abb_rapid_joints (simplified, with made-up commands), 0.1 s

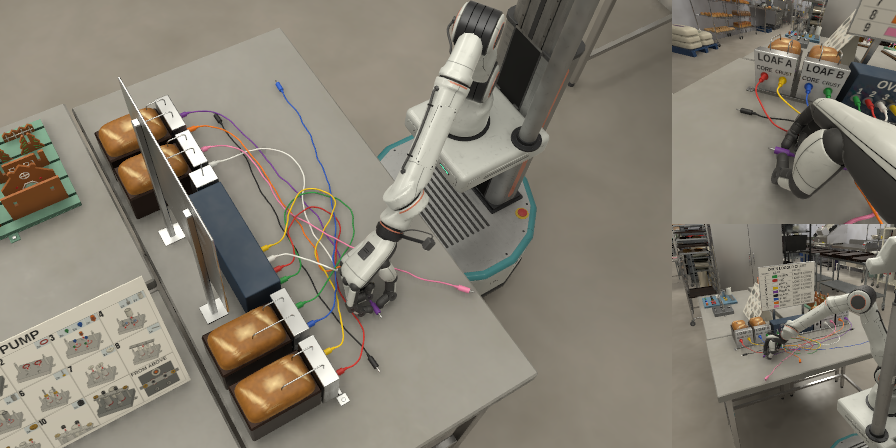R joints -34 20 106 -31 12 68, 626 410 -2, 2 43 -90, 100 -5 0, 0, tips 25 49 154, 26 80 157, 9 61 105, -14 57 94, -30 55 84. Torso joints 351. Base. Camera 1111 931 1583, -29 -42 -86, -86 51 4
MoveAbsJ [-33.9,20.4,106.4,-31.0,12.1,68.4], v10, fine, tool0;
g_MoveTo 0.4;
Set_thumb [25.0,49.2,154.0];
Set_index [25.9,80.4,156.5];
Set_middle [9.2,61.3,105.0];
Set_ring [-13.8,57.2,93.7];
Set_little [-30.1,55.4,84.4];
Set_torso [350.6];
Set_base [0.0,0.0,0.0];

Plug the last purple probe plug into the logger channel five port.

MoveAbsJ [-33.9,20.5,106.6,-31.4,11.9,68.8], v30, fine, tool0;
g_MoveTo 0.0;
Set_thumb [26.0,61.4,149.0];
Set_index [27.9,69.3,150.5];
Set_middle [9.2,61.3,100.4];
Set_ring [-13.8,57.2,89.5];
Set_little [-29.6,55.9,80.3];
Set_base [-0.1,0.0,0.0];
